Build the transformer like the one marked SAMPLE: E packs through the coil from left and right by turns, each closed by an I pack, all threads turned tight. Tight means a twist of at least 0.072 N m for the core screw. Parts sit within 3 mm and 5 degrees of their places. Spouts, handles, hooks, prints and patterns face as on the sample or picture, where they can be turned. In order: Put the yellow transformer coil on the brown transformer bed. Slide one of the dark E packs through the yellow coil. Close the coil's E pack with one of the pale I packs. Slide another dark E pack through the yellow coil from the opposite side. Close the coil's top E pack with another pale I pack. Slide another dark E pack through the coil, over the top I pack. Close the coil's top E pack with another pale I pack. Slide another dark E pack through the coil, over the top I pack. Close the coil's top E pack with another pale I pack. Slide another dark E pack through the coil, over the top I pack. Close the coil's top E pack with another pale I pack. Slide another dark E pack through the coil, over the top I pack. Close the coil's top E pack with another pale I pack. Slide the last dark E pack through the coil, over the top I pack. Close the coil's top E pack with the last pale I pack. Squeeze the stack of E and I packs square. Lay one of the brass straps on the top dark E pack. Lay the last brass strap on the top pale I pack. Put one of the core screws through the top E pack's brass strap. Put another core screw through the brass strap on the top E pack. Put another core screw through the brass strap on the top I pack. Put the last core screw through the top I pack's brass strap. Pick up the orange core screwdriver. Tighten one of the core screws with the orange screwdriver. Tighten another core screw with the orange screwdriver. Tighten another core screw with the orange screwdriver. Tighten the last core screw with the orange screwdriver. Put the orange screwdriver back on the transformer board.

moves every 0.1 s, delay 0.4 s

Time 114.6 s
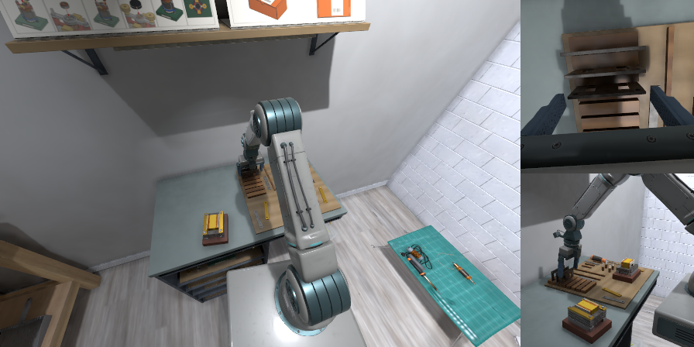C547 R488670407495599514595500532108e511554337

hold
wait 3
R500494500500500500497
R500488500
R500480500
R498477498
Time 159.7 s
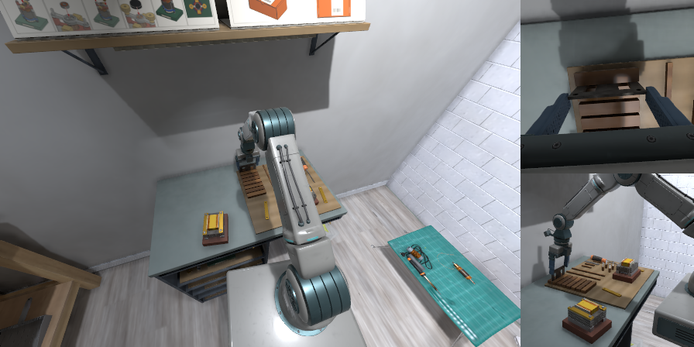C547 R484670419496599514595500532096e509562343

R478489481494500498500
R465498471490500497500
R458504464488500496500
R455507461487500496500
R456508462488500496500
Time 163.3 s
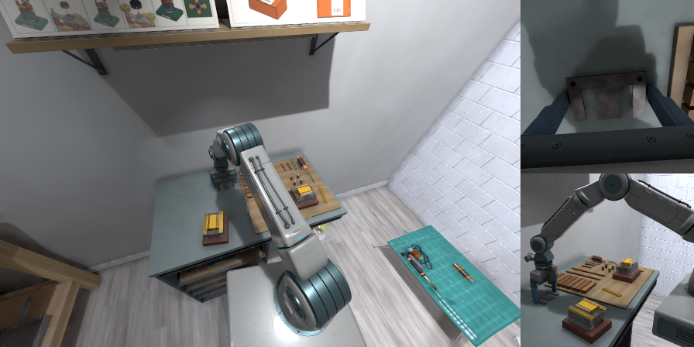C547 R453686399500600500595500532101e490573341

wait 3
R501489500
R504479499
R520474498
R538477495
R552482495
R556486493
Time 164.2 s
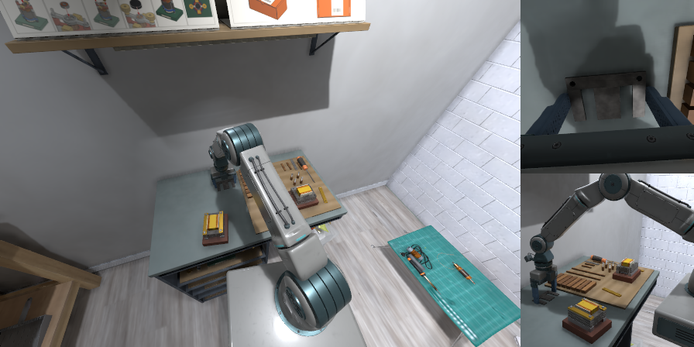C547 R453685399500600500595500532096e490572341

R557489493
R558489493
R558490493500501500500
R558490493
R558490493
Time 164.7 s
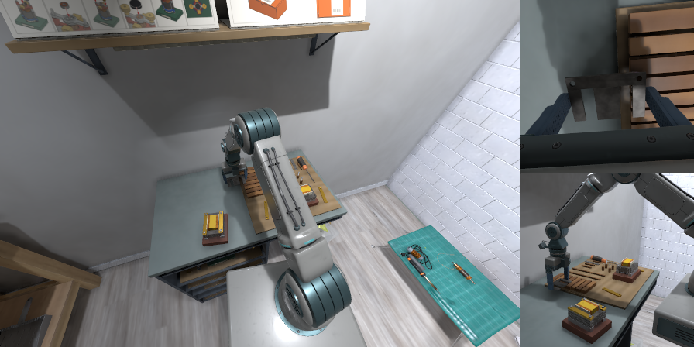C547 R475674396500600500595500532096e504556337

R558489493
R558489493
R558489493
R558490493500501499500
R558490494
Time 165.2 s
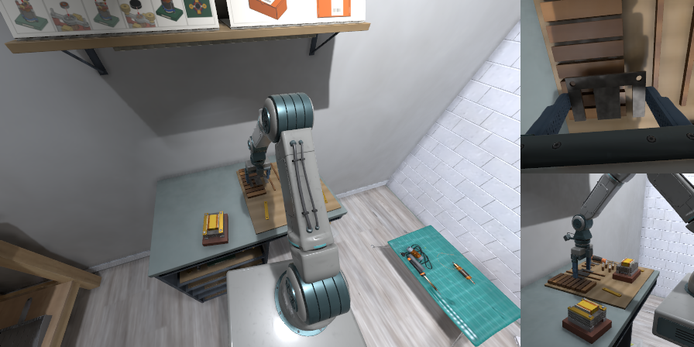C547 R504669393500600500595500531096e521547333

R556490494
R552492494
R540499494
R526506495
R513509495
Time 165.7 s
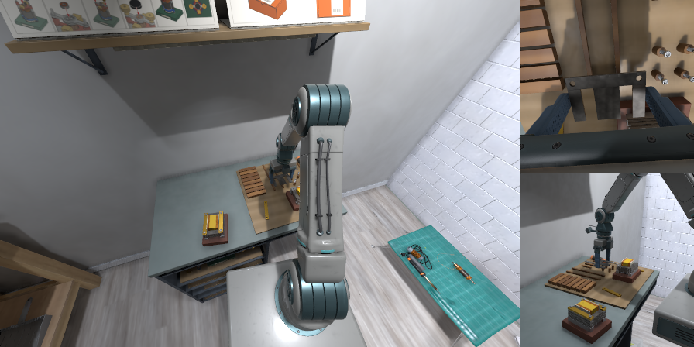C547 R533664390500600500595500531096e536542329

R506507494500501500500
R502503495
hold
hold
hold
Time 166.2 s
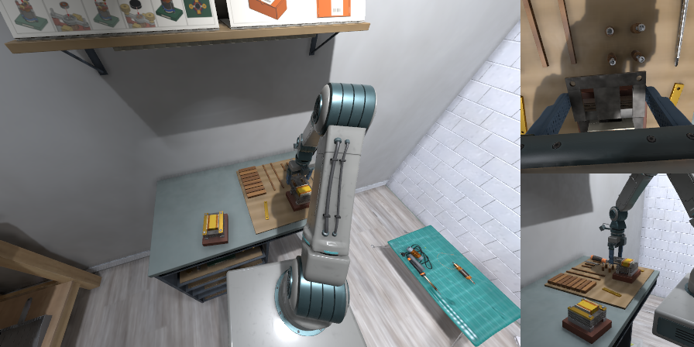C547 R548665387500600500595500531096e542542328

R502499495500499500500
R503500489
R505500483
R506499481
R506499481
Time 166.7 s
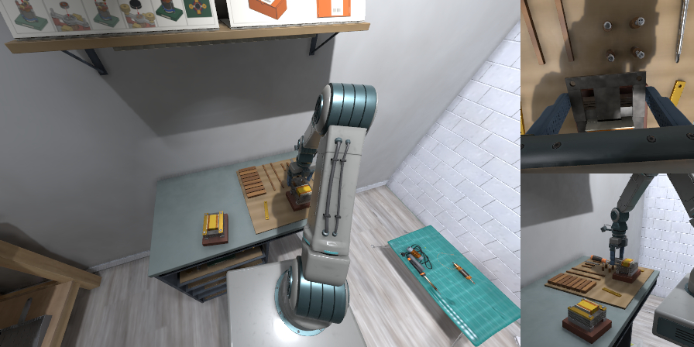C547 R549666385500600500595500530096e542542328

R505499484
R504500487
R503501491
R501501495
R500500498500500500497
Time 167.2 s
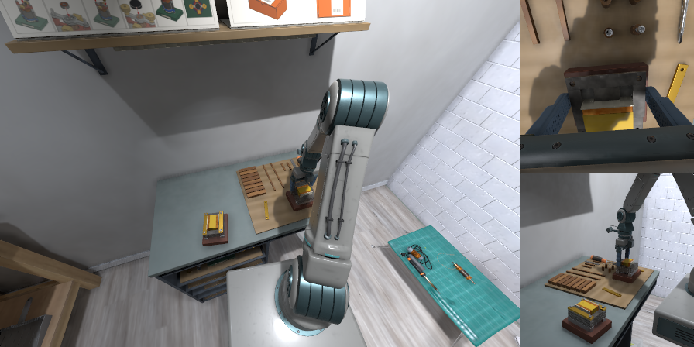C547 R551666377500600500595500531096e544539323

hold
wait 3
R500500500500500500508
hold
hold
hold
